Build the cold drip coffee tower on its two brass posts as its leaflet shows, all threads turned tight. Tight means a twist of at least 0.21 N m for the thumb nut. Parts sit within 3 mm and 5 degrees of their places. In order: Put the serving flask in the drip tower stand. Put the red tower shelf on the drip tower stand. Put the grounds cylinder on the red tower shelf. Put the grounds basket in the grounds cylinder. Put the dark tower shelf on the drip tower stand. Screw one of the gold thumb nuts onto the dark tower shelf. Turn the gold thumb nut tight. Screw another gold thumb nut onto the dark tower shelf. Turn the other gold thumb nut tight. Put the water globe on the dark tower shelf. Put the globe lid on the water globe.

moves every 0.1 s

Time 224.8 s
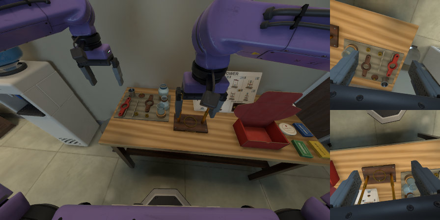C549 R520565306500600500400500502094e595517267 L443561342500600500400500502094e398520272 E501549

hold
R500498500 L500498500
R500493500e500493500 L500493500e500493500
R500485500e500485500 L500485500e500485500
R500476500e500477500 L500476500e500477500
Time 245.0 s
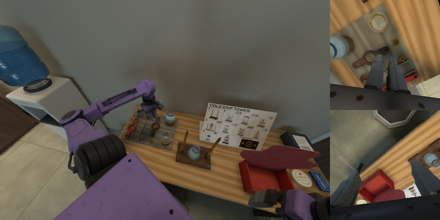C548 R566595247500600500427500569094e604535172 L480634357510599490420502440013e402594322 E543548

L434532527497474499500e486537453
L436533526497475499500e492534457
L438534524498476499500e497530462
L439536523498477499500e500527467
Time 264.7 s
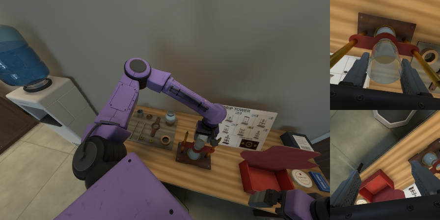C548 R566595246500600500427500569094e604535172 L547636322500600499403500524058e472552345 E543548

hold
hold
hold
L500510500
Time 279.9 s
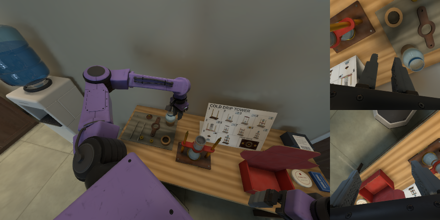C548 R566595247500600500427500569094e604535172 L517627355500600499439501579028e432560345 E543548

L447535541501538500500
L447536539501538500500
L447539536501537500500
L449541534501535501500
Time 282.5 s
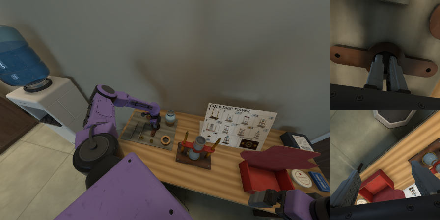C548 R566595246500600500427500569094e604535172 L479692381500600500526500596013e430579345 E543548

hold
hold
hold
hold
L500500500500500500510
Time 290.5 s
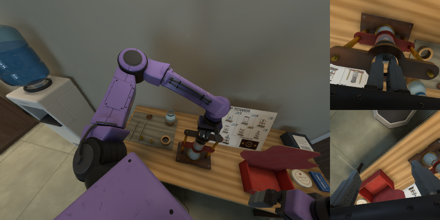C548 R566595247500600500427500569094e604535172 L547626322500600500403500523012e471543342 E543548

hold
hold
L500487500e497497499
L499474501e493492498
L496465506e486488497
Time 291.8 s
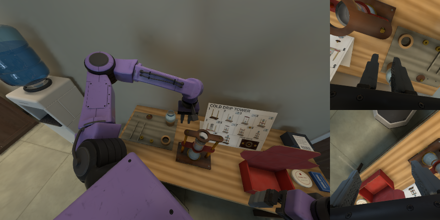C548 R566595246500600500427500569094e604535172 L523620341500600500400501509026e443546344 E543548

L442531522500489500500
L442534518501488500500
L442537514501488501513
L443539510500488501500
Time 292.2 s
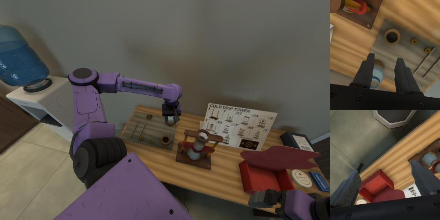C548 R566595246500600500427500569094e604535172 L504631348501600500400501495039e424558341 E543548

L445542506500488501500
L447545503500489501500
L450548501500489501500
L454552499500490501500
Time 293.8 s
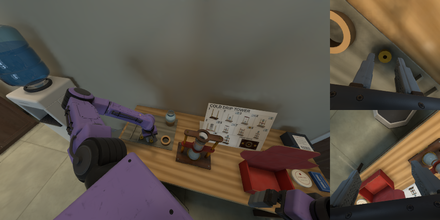C548 R566595247500600500427500569094e604535172 L473684348500600500405500469039e410575334 E543548

hold
L500508500501500500500
L499516500
L499522500
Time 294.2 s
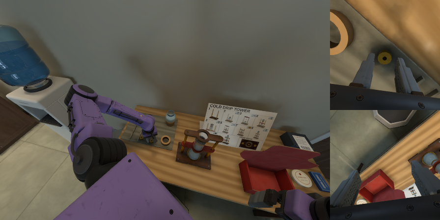C548 R566595247500600500427500569094e604535172 L472687348500600501405500469039e413573336 E543548

L500521500
L501515500
hold
hold
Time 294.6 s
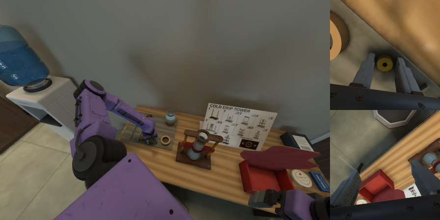C548 R566595246500600500427500569094e604535172 L472692347500600500405500469039e420571341 E543548

hold
hold
hold
L500500500500500500483
hold
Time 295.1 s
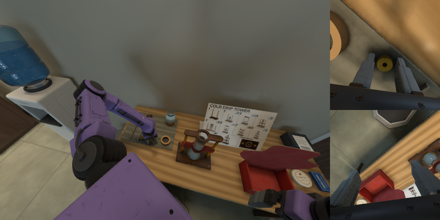C548 R566595247500600500427500569094e604535172 L472692347500600501405500470034e420571341 E543548

hold
hold
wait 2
L500486500
L500471501e461513475
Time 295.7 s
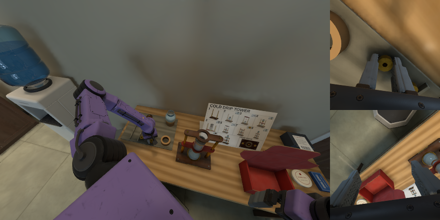C548 R566595246500600500427500569094e604535172 L472691347500600501405500470027e420571341 E543548

L505455501e442536453
L509446500e446548448
L516441502e468537464
L523438505e491511489
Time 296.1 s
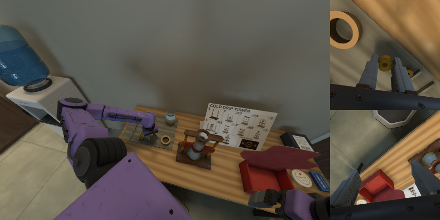C548 R566595247500600500427500569094e605535172 L474677348501600501405501469027e403583326 E543548

L531439507e510486513
L539440507
L545443504499499501500
L548446502
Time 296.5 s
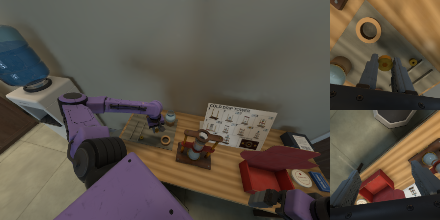C548 R566595246500600500427500569094e604535172 L486655350500600501405500469027e407575332 E543548

L551449500
L554451498500499500500
L557453495
L558456491500499499500
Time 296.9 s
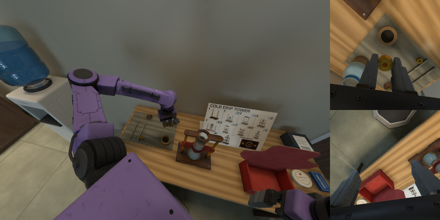C548 R566595247500600500427500569094e604535172 L503639350499600501405499468027e425556341 E543548

L559459488e555460508
L560460485499499499500e555465504
L560462482e556469500
L560464479500499499500e556472496
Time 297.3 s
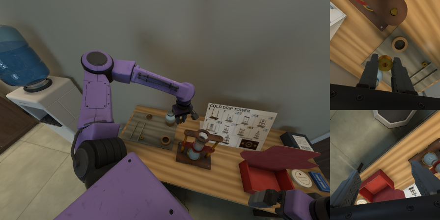C548 R566595247500600500427500569094e604535172 L520627346499600500406500467027e443543343 E543548

L560466476500499499500e555475492
L560468473500499499500e555478489
L559470470e555481486
L559472467500499499500e554483483
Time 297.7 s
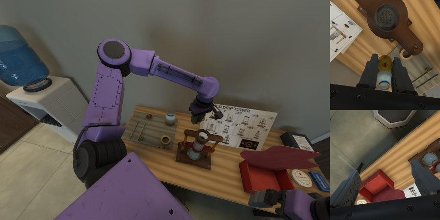C548 R566595247500600500427500569094e604535172 L541615337500600500406500466027e462535340 E543548

L557476463e554487481
L556479461e553490478
L549487462e547495479
L541496466e540499482
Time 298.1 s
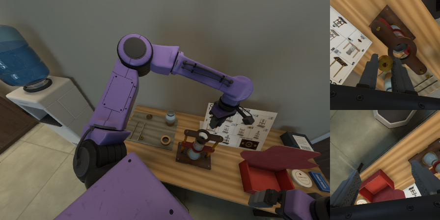C548 R566595247500600500427500569094e604535172 L560608325500600501406500465027e479531333 E543548

L527507476
L515516487
L506516496
L501511500
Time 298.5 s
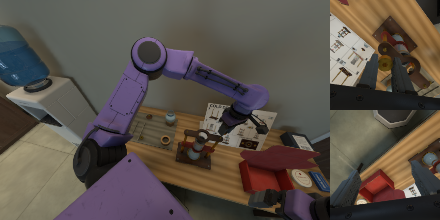C548 R566595247500600500427500569094e604535172 L567611318500600500406500466027e487532330 E543548

hold
L499501500
hold
hold
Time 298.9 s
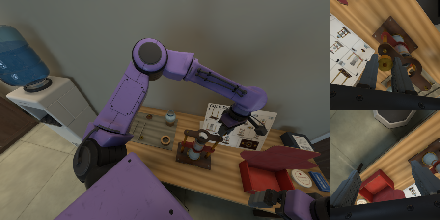C548 R566595247500600500427500569094e604535172 L567613318500600500406500466027e487533330 E543548

L501508498
L502516497
L502521496e507510503
L501520497
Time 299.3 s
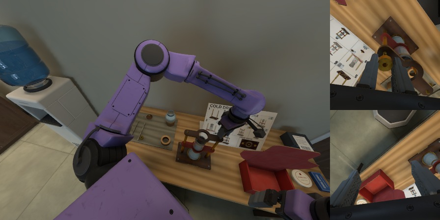C548 R566595247500600500427500569094e604535172 L567616318500600500406500465027e489534330 E543548

L501515499
L500510500
L500507500
L499506500
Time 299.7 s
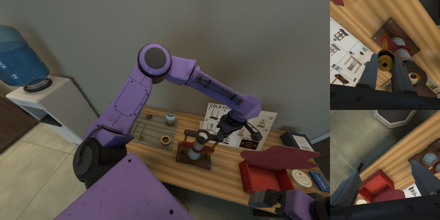C548 R566595247500600500427500569094e604535172 L567621317500600500406500465027e490536331 E543548

hold
hold
hold
L500502500500524500500
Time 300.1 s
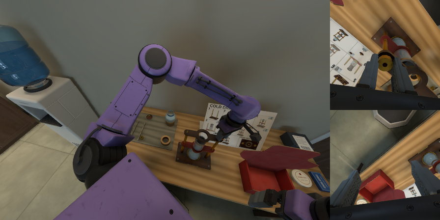C548 R566595247500600500427500569094e604535172 L567622317501600500406501466027e490536331 E543548

L500502500500549500500e497519513
L500502500500569500500
L500502500499576500500e495530519
L500502500499578500500
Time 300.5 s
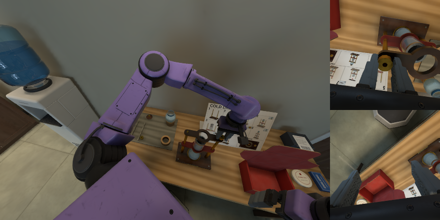C548 R566595247500600500427500569094e604535172 L567621317501600500407500537027e489542335 E543548

L500502500500579500500e498531515
L500502500500579500500
L500502500500579500500e498531512
L500502499500579500500
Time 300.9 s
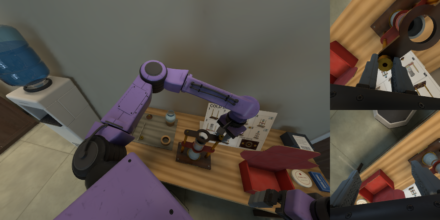C548 R566595247500600500427500569094e604535172 L567622317500600500470500595027e488551340 E543548

L500502499500579500500e498530509
L500502499500579500500
L500502499500579500500e499528506
L500502499500579500500e499527505
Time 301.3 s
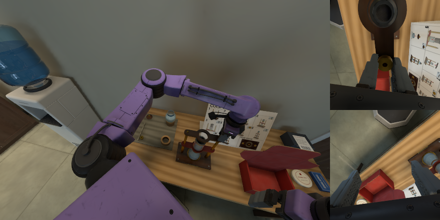C548 R566595246500600500427500569094e604535172 L567621317500600500546500589027e487560342 E543548

L500502499500579500500
L500502499500579500500e500528503
L500501499500578500500
L500501499499578500500e501528502
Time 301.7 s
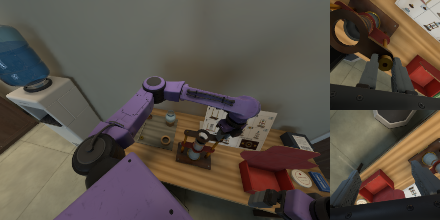C548 R566595246500600500427500569094e604535172 L567622317500600500599500510027e487568343 E543548

L500501499499579500500
L499501499500579500500e501529499
L499501499500579500500
L499501499500579500500e501529497
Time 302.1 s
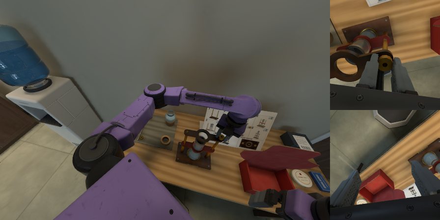C548 R566595247500600500427500569094e604535172 L567621317500600501571501430027e488576343 E543548

L499501499500579500500
L499501499500579500500e504528494
L499501499500579500500
L499501499499579500500e504528492
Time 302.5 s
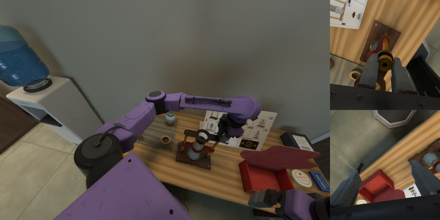C548 R566595246500600500427500569094e604535172 L567622317500600501490501400027e488585341 E543548

L499501499499575500500
L499501499499554500500
L499501499500531500500
hold
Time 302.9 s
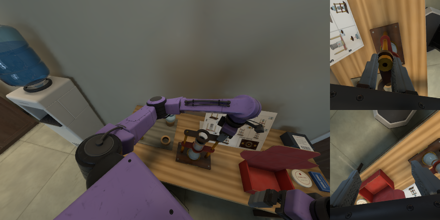C548 R566595247500600500427500569094e604535172 L567622317501600501438501422027e489591340 E543548

hold
hold
hold
L500500500500500500500
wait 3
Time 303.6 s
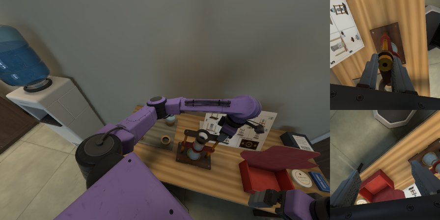C548 R566595247500600500427500569094e604535172 L567622317500600501436501423027e490591339 E543548

L499500499500475500510
L499501499500451500508e497484506
L499501499500430500500
L500501500500424500500e497478506
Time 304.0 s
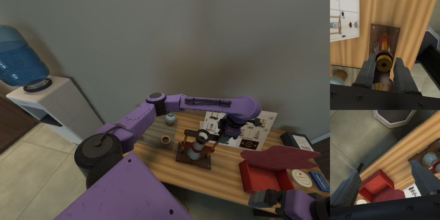C548 R566595247500600500427500569094e604535172 L567622317500600501473501404035e489586341 E543548

L500500501500422500500
L500500500500422500500e498478504
L500500500500422500500
L500500500500422500500e498476503
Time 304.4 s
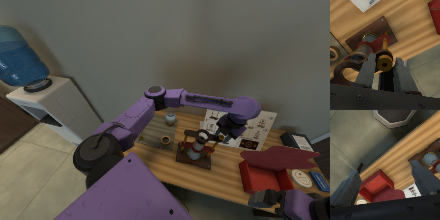C548 R566595247500600500427500569094e604535172 L567622317500600501566501425035e488579342 E543548

L500499500500422500500
L500499500500422500500e499477501
L500499500500422500500
L500500500500422500500e500478499
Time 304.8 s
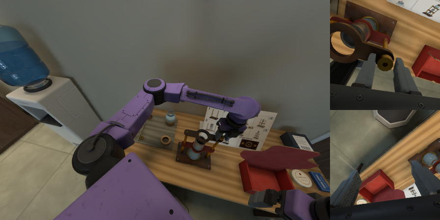C548 R566595247500600500427500569094e604535172 L567622317499600500600501504035e488570343 E543548

L500500501500422500500
L500500501500422500500e499477498
L500499500500422500500
L500500500500422500500e500477496
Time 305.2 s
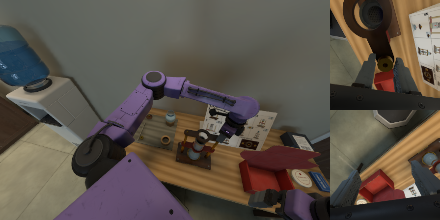C548 R566595247500600500427500569094e604535172 L567622317500600500569500573035e487562342 E543548

L500500500500422500500
L500500500500422500500e501477494
L500499500500422500500
L500500500500422500500e501476492
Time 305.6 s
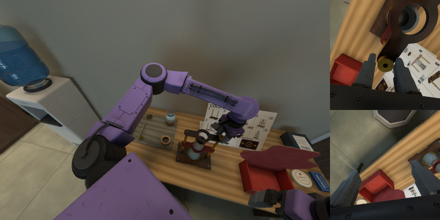C548 R566595247500600500427500569094e604535172 L567622317500600500476500597035e488554340 E543548

L500500500500423500500
L499500500500423500500e502475489
L500499500500422500500
L500499500500422500500e503475486
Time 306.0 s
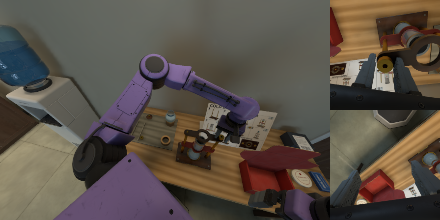C548 R566595247500600500427500569094e604535172 L567622317500600500410500543035e489545337 E543548

L500499500500422500500
L500500500500426500500e504477484
L500500501500447500500
L500500501500470500500
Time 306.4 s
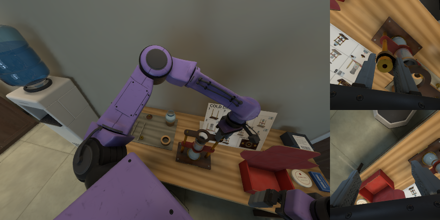C548 R566595247500600500427500569094e604535172 L567622317500600500405500470035e490537331 E543548

hold
hold
hold
hold
L500500499500525500487
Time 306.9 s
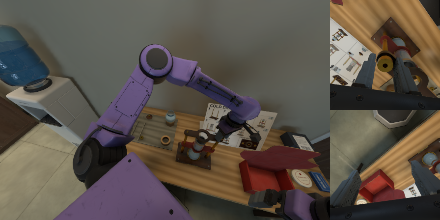C548 R566595247500600500427500569094e604535172 L567622317500600500406500465035e490536331 E543548

L500500499500550500500e495517514
L500500499500570499500
L500500499499577499500e494529519
L500500499499578500500
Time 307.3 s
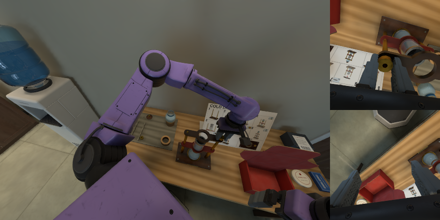C548 R566595246500600500427500569094e604535172 L567623317500600500404500527027e489542335 E543548

L500500499500578500500e496530515
L500500499500578500500
L500500499500578500500e497529512
L500500499499578500500
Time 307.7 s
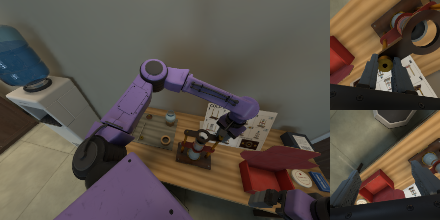C548 R566595246500600500427500569094e604535172 L567622317500600500460500592027e488551339 E543548

L500500499499578500500e498528509
L500500499499578500500
L500500499500578500500e500528506
L500500499500578499500
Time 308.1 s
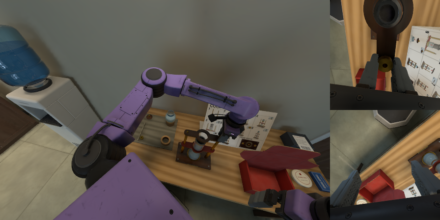C548 R566595246500600500427500569094e604535172 L567622317499600500536500593027e488559342 E543548

L500500499499578499500e500527504
L500500499499578500500e500528503
L500500499500578500500
L500500499500578500500e501525502
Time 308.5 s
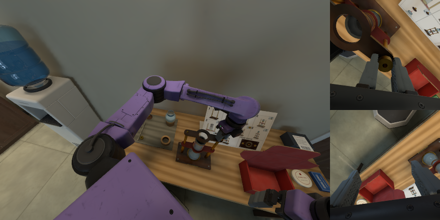C548 R566595246500600500427500569094e604535172 L567623317499600500598501521027e487568343 E543548

L500500499500578500500
L500500499499578500500e501526499
L500500499499578500500
L500500499499578500500e501529497
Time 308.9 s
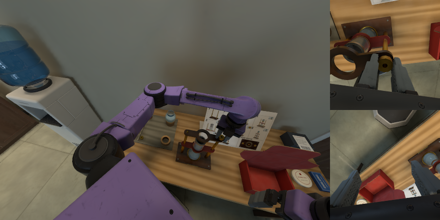C548 R566595246500600500427500569094e604535172 L567622317499600500584501446027e488576343 E543548

L500500499500578499500
L500500499500578499500e502528495
L500500499499578499500
L500500499499578500500e503527493
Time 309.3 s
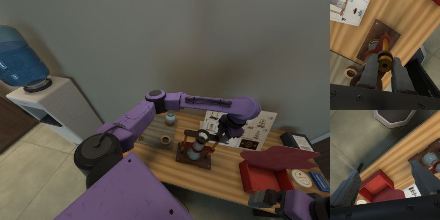C548 R566595246500600500427500569094e604535172 L567623317500600501501501400027e489584341 E543548

L500500499499574500500
L500500499500554500500
L500500499500530500500
hold
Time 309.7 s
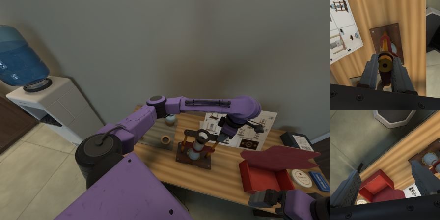C548 R566595247500600500427500569094e604535172 L567622317500600501438500421027e489590340 E543548

hold
hold
hold
L500501499500475500510e498495502
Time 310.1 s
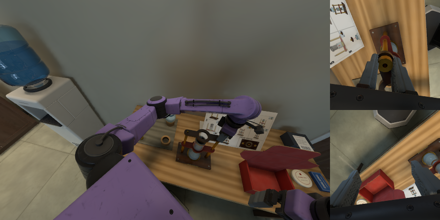C548 R566595246500600500427500569094e604535172 L567622317500600501437500423027e490590339 E543548

L500501499500451500508
L500501499500430500500e495480507
L500500501500424500500
L499499501500422500500e497476506
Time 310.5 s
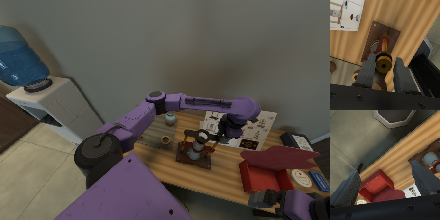C548 R566595247500600500427500569094e604535172 L567623317500600500494500400035e489585341 E543548

L499499501500422500500
L499499500500422500500e497478504
L500500500500422500500
L500500500500422500500e499478502
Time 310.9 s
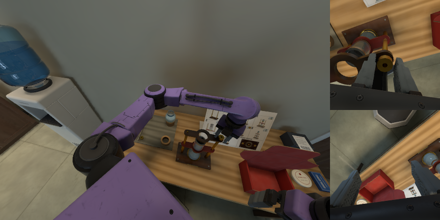C548 R566595247500600500427500569094e604535172 L567623317500600500581500441035e488577343 E543548

L500500500500422500500
L500500500500422500500e500477500
L500499500500422500500
L500500500500422500500e499478499
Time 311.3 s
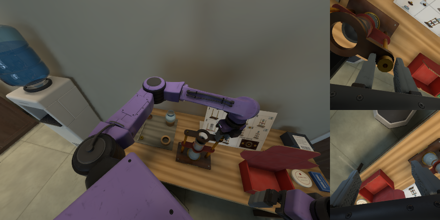C548 R566595247500600500427500569094e604535172 L567623317500600500597500526035e487569343 E543548

L500500500500422500500
L500500500500422500500e500477497
L500500500500422500500
L500499500500422500500e501477495
